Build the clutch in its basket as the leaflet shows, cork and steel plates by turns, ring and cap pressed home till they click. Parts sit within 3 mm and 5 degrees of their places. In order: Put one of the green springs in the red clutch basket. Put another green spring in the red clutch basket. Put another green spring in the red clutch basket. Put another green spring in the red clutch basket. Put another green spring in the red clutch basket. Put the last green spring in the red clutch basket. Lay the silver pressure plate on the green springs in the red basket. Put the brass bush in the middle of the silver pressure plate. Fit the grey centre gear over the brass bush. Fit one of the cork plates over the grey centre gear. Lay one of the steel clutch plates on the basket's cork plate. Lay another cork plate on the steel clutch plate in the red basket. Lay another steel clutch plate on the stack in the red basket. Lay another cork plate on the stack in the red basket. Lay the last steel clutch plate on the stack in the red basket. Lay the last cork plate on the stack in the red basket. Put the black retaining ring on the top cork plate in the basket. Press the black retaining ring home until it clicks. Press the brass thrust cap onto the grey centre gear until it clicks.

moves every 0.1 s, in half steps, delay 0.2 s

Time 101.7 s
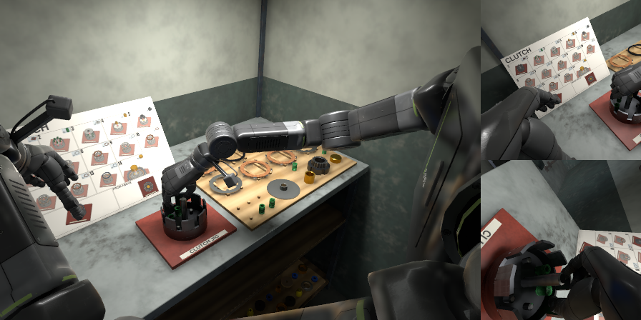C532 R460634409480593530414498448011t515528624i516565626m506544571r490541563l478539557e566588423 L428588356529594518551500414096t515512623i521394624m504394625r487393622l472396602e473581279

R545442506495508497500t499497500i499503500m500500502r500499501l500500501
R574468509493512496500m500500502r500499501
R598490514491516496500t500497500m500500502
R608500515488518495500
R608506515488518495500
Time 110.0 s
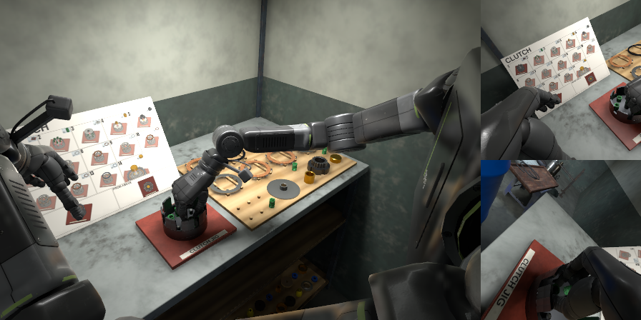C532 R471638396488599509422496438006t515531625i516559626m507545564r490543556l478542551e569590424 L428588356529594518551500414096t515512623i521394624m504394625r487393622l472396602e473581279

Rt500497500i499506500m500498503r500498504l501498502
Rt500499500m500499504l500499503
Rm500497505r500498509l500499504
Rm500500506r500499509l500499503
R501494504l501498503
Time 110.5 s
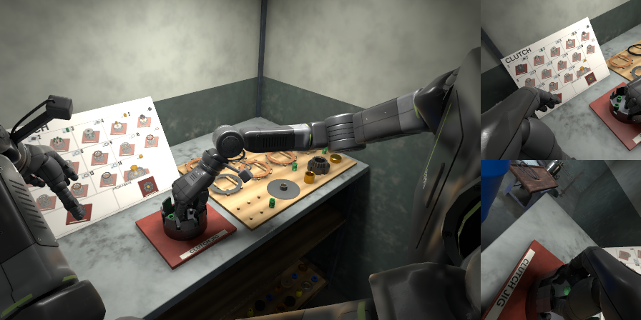C532 R471637396488599509422496438011t515528624i515565626m507544567r490541559l478540553e570590424 L428588356529594518551500414096t515512623i521394624m504394625r487393622l472396602e473581279

R501480504m500501504r500500507l501499503
R501460504r500501507l501500503
R500438502m499500502r500500504
R511428504500504500500r500500499
R527434508500508500500r500500498l500500501e517472527
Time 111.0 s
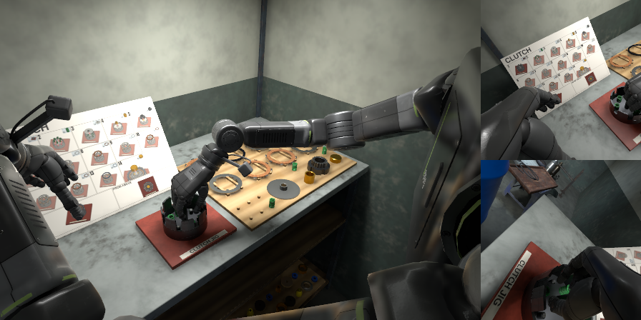C532 R470632397489599508421496438011t515528624i515566626m507543573r490540570l479539559e569589425 L428588356529594517551500414096t515512623i521394624m504394625r487393622l472396602e473581279

R550454521502518500500t500497500i500502499m500500501r500500498
R574478534504528499500r500500498
R595496543504534499500i500502500r500500498
R602504548504538499500r500500498
R602510548506538499500
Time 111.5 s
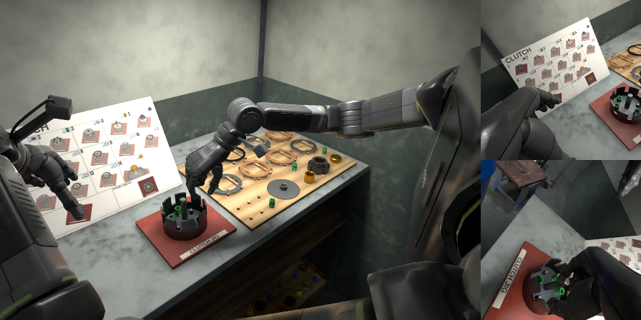C532 R482621402490599512413497450014t515526624i515567625m506543574r490540568l479539560e578583431 L428588356529594518551500414096t515512623i521394624m504394625r487393622l472396602e473581279

R599516546506538499500
R599524544506538499500
R599532544506538499500
R595536543506536499500
R588536541506534499500
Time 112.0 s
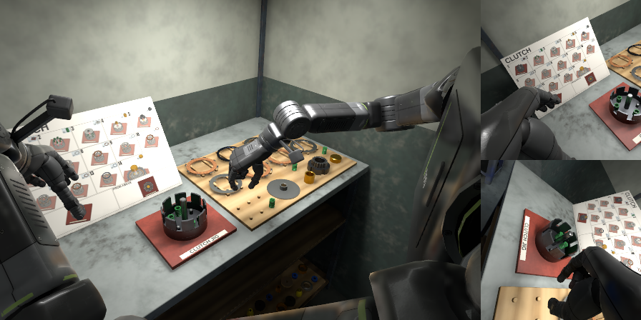C532 R505625413495598518402499478015t515526624i515568626m506543574r490540566l479539560e604581436 L428588356529594518551500414096t515512623i521394624m504394625r487393622l472396602e473581279

R571530532504528499500
R553522523504520499500
R532512513502512500500
hold
hold
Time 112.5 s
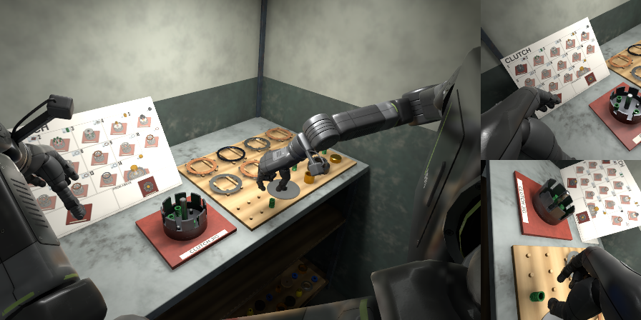C532 R525633423501597522400499506015t515526624i515568626m506543574r490540566l479539560e623574436 L428588356529594517551500414096t515512623i521394624m504394625r487393622l472396602e473581279

hold
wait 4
R501510498
R501524498
R501536496
R501538496
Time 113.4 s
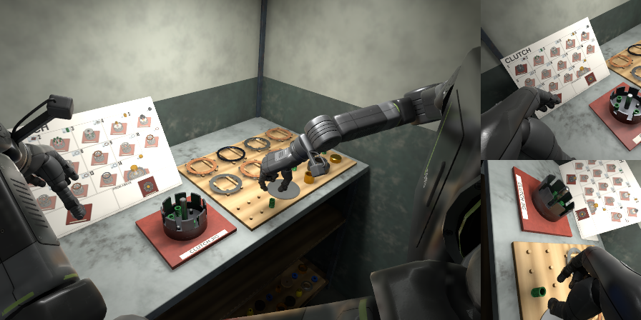C532 R526634424501597522400500507015t515526624i515568626m506543574r490540566l479539560e624574436 L428588356529594517551500414096t515512623i521394624m504394625r487393622l472396602e473581279

R501534498
R501526498
R500512498
hold
hold
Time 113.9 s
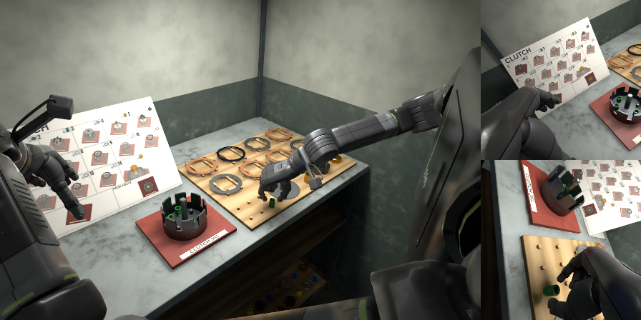C532 R526643423501597522400500507015t515526624i515568626m506543574r490540566l479539560e624578434 L428588356529594517551500414096t515512623i521394624m504394625r487393622l472396602e473581279

Rt500505500i500494500
R502498500
Ri500494500
Rt500504500i501494500
Rt500503500i501494500
Rt500503500i501494500
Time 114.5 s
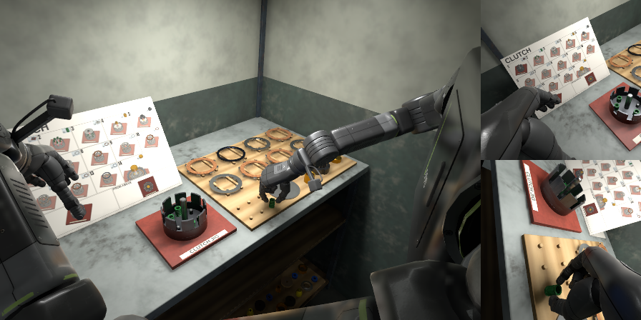C532 R526644423501597522400500507008t515530624i515563626m506543574r490540566l479539560e624578433 L428588356529594517551500414096t515512623i521394624m504394625r487393622l472396602e473581279

Ri500495498
Rt501509497i501490496m500500498r500500498l500500498
Rt502516495i503485494m500500497r500500497l501500497
Rt502518494i503485494
Rt502518494i503484494m500500497r500500497l501501497
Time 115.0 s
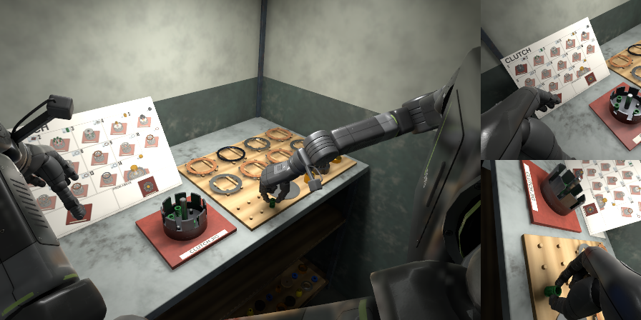C532 R526644423501597522400500507005t515531625i516558625m506543574r490540566l479539559e624578433 L428588356529594517551500414096t515512623i521394624m504394625r487393622l472396602e473581279

Rm500500497r500500497
Rm500500497l500500498
Rm500500497r500500497l500500498
hold
R500496498m500500497r500501497l500501498
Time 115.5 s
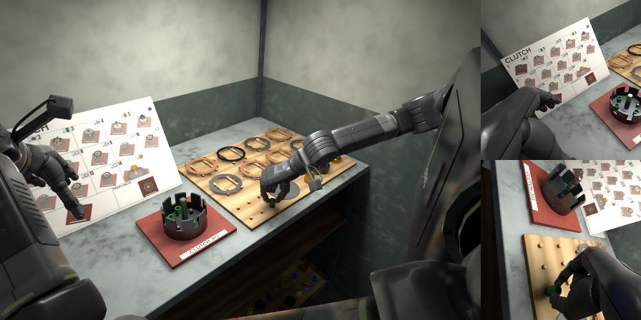C532 R526644423501597522400500507003t515533624i517558625m506544569r490540561l479540555e624578433 L428588356529594517551500414096t515512623i521394624m504394625r487393622l472396602e473581279

R500484498
R497470497t503516495m500500497r500501498l500501498
R483460490
R462460480500502500500m500501498r500501498
R439458469500504500500
R423452463500506500500
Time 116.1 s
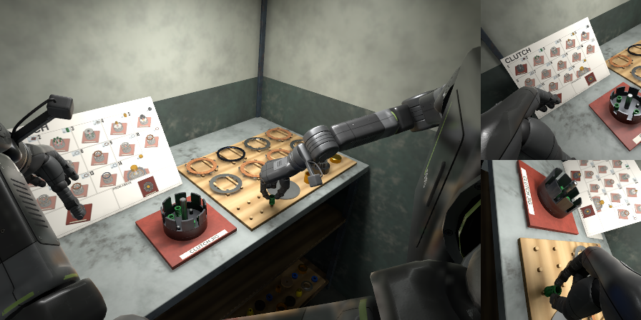C532 R525639423501597522400500507003t515533624i517558625m506544565r490541558l478541552e623578434 L428588356529594517551500414096t515512623i521394624m504394625r487393622l472396602e473581279

R414448459500506500500t503517495m500501499r499501499l500501499
R412448457500506500500e390538485
R409452456502506500500
R407454454502506500500
R407462452500506500500
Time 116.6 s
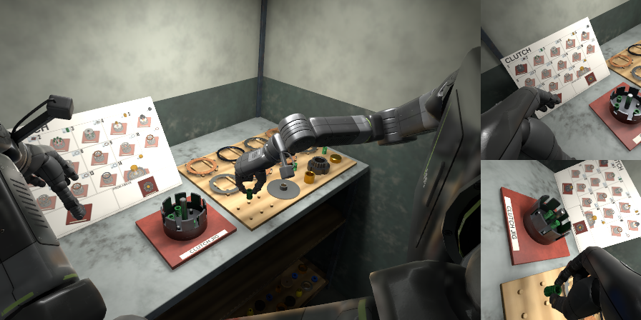C532 R506628414502598522401500511004t515533624i517558625m506545563r490542556l478542551e602589431 L428588356529594517551500414096t515512623i521394624m504394625r487393622l472396602e473581279

R405470453
R405480453500506502500
R403484453500506502500t504517494r500501500
R407490454500506502500
R417494460500506500500
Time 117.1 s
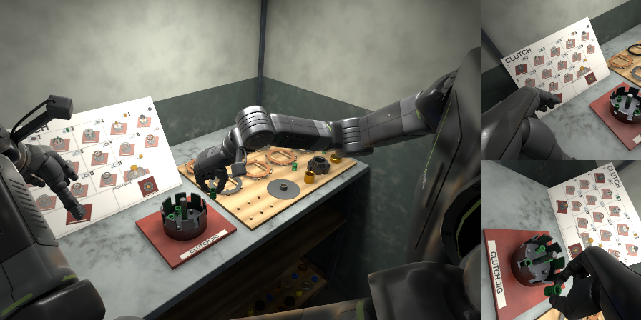C532 R482620403504597522401500516004t515533624i517558625m506545563r490542556l478542551e573593423 L428588356529594517551500414096t515512623i521394624m504394625r487393622l472396602e473581279

R437498470
R458498479500502502500
R482498492
hold
R502498501
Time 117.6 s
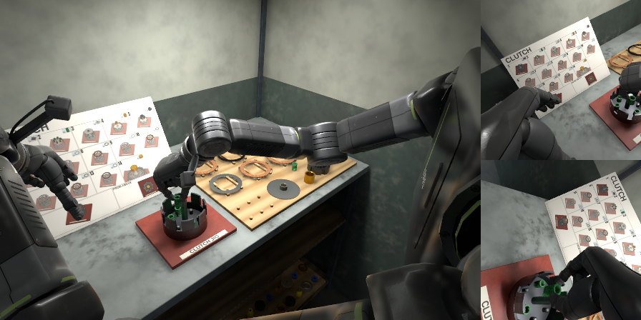C532 R464619394505597522402501520004t516533624i517558626m506545563r490543556l478542551e554591411 L428588356529594518551500414096t515512623i521394624m504394625r487393622l472396602e473581279

hold
hold
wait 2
R504498501
R505498503
hold
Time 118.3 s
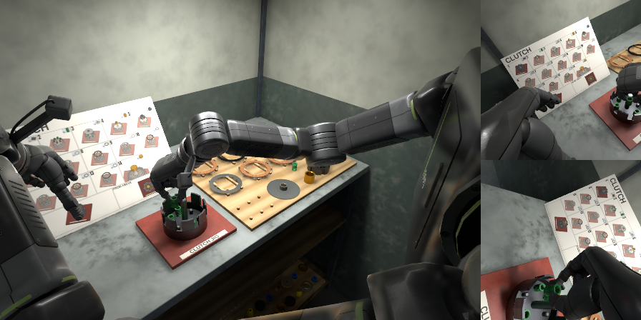C532 R462619394504597522402500520004t517533624i517558626m506545563r490543556l478542551e553591411 L428588356529594518551500414096t515512623i521394624m504394625r487393622l472396602e473581279

hold
hold
R502510501
R503526503500500502500
R503548503e514512499
R503560503
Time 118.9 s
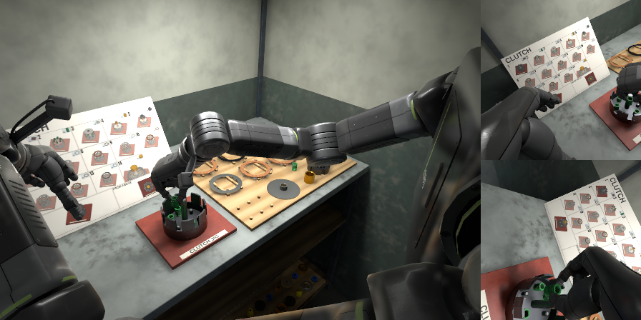C532 R462620394504597522402500520004t517533624i517558626m506545563r490543556l478542551e554592411 L428588356529594518551500414096t515512623i521394624m504394625r487393622l472396602e473581279

R504562501500500502500
R504556499
R502540500
R500528500
R502514500
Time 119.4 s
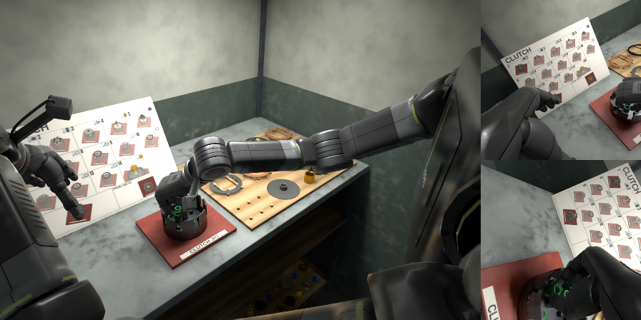C532 R463634395503597522402499520004t517533624i517558626m506545563r490543556l478542551e558596410 L428588356529594518551500414096t515512623i521394624m504394625r487393622l472396602e473581279

hold
hold
hold
Rt501508497i500491497
Rt499500500i500499500
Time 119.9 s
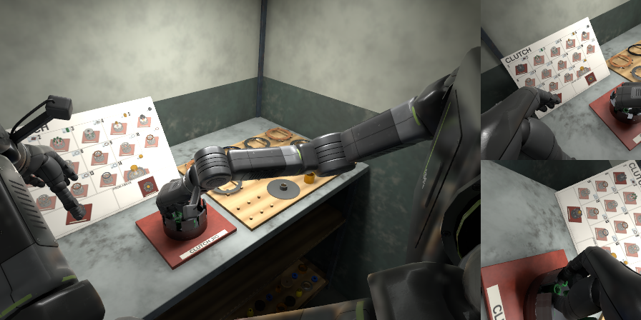C532 R463638395503597522402498520004t517533624i517559626m506545563r490543556l478542551e559597409 L428588356529594518551500414096t515512623i521394624m504394625r487393622l472396602e473581279

Rt500499500i500501500
Rt500499500i501502500
Rt500499500i500502500
Rt500498500i500503500
Rt501497500i500504500
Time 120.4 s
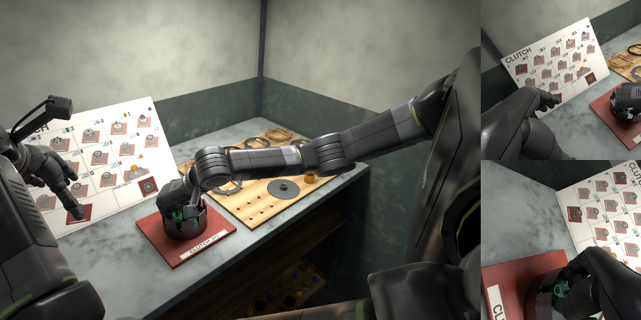C532 R463638395503597522402498520007t516531624i517560626m506545563r490543556l478542551e559597409 L428588356529594518551500414096t515512623i521394624m504394625r487393622l472396602e473581279

Rt501498500
Rt500499500i500504500m500500502r500499501l500499501
Ri499505500
R500488500
R500474500i499506500r500500501
R500450500
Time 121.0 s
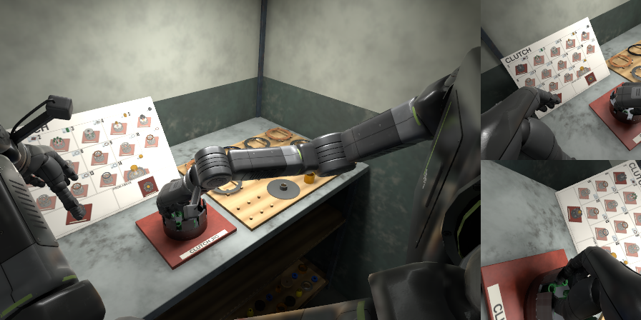C532 R463638395503597522402499520010t516529624i517562625m506545564r490542557l478541551e559597409 L428588356529594518551500414096t515512623i521394624m504394625r487393622l472396602e473581279

R500432502
R511428510t499497500i499503500m500498504r500498503l500500503
R528438524502502500500i499501500m500498507r500497504l501499503
R553462543i499500500m500499507r500499506l502497504e537486545
R573482565501504498500m500500502l501498503
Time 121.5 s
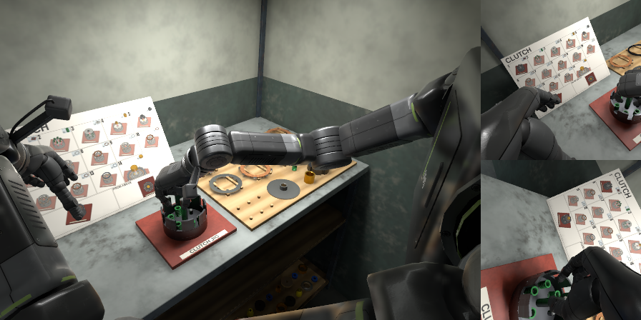C532 R464625396503597523402498520014t516527624i516569625m506544567r490541559l478541553e557594411 L428588356529594518551500414096t515512623i521394624m504394625r487393622l472396602e473581279

R586496578503504497500m500500502r500501503l501499503
R591502581503504497500m500500502r500500502
R591504579504504499500r500500502l500500502
R593508579m500500502
R591510579503504497500r500500501l500500502
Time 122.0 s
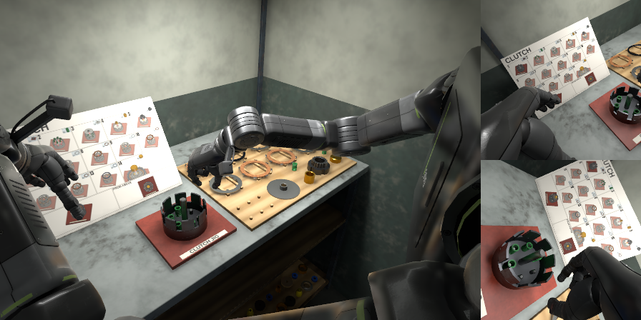C532 R483622413505597525403499523015t515526624i515569625m506543573r490540565l479539557e573592423 L428588356529594518551500414096t515512623i521394624m504394625r487393622l472396602e473581279

R591512581503504497500e602466540
R589514580504504499500e603458535
R591516579504504499500
R590516577
R591516579503504497500
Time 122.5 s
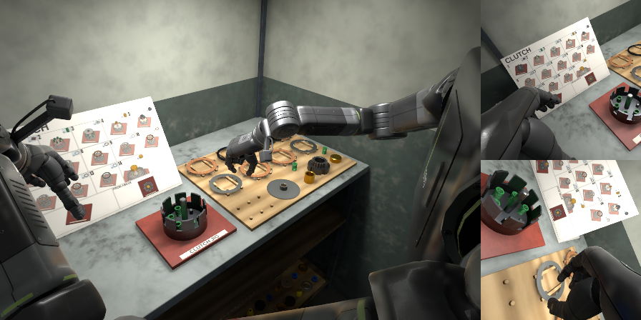C532 R503625431506596527403499526015t515526624i515569625m506543574r490540566l479539560e600585434 L428588356529594518551500414096t515512623i521394624m504394625r487393622l472396602e473581279

R588514578503504497500
R588514578504504499500
R591514579504504499500
R591514579504504499500
R588514576504504499500
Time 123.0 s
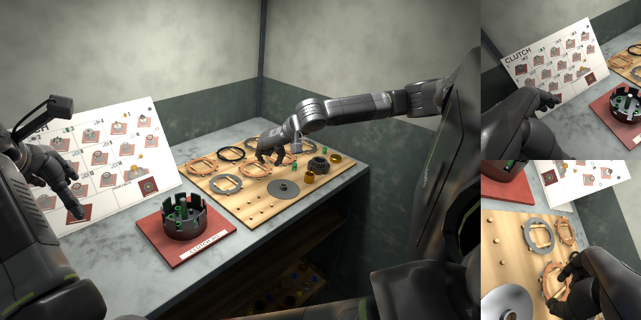C532 R528629453509595530404499529015t515526624i515569625m506543574r490540566l479539560e623570438 L428588356529594517551500414096t515512623i521394624m504394625r487393622l472396602e473581279

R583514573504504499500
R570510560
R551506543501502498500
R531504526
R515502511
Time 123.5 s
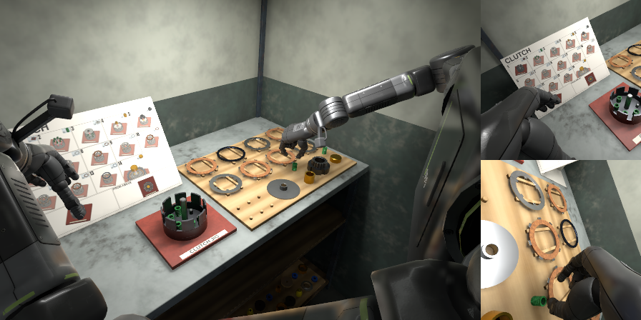C532 R548633472510594532405499532015t515526624i515569625m506543574r490540566l479539560e635551438 L428588357529594517551500414096t515512623i521394624m504394625r487393622l472396602e473581279

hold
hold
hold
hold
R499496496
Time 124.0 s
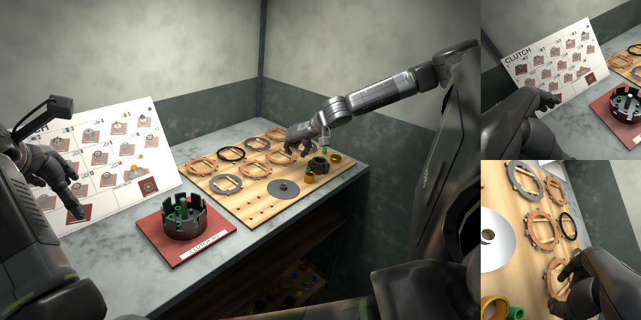C532 R551634474511594532405500532015t515526624i515569625m506543574r490540566l479539560e635548438 L428588356529594517551500414096t515512623i521394624m504394625r487393622l472396602e473581279

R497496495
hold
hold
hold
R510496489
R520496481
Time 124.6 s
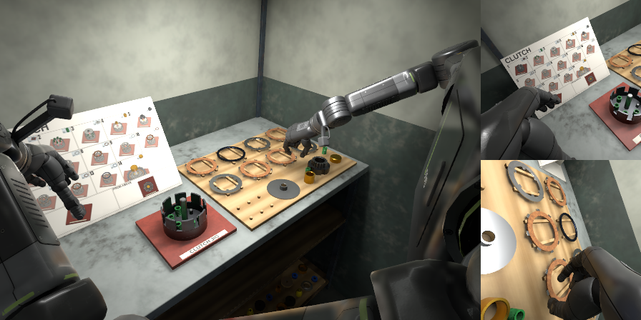C532 R551634474511594532405500532015t515526624i515569625m506543574r490540566l479539560e635548438 L428588356529594517551500414096t515512623i521394624m504394625r487393622l472396602e473581279

R536498471
R545498465
R543498465
R531498474
R515500486
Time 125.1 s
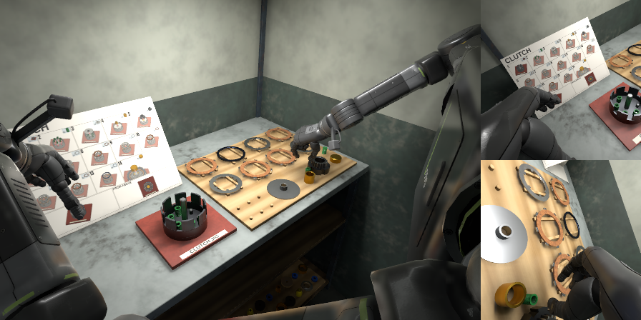C532 R558634468511594533405500532015t515526624i515569625m506543574r490540566l479539560e637540438 L428588356529594517551500414096t515512623i521394624m504394625r487393622l472396602e473581279

hold
hold
hold
R501508498
R501522498
R501534498
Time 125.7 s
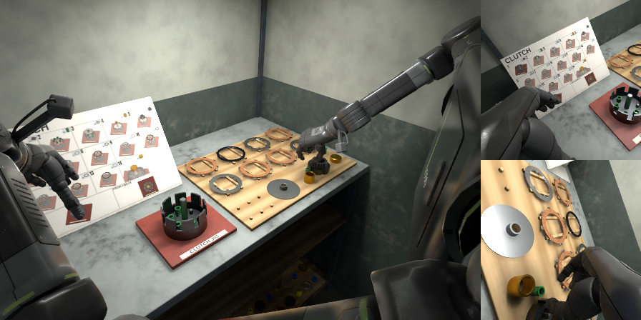C532 R561634466511594532405500532015t515526624i515569625m506543574r490540566l479539560e637536437 L428588356529594517551500414096t515512623i521394624m504394625r487393622l472396602e473581279

R502538500
R500534500
R500524498
R500512498
hold
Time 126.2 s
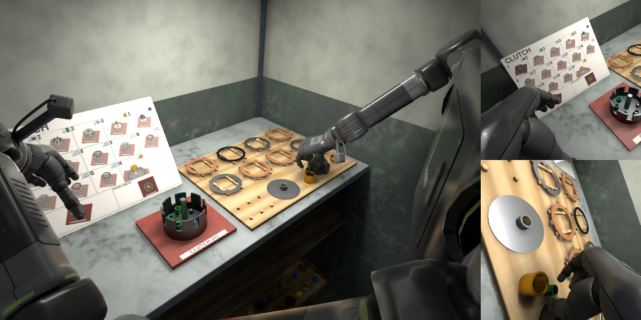C532 R561643466511594532405500532015t515526624i515569625m506543574r490540566l479539560e637543438 L428588357529594517551500414096t515512623i521394624m504394625r487393622l472396602e473581279

hold
Rt500502500i500498500
Rt500505500i500496500
hold
Rt500504500i500496500
Rt499504500i500496500
Ri500496500
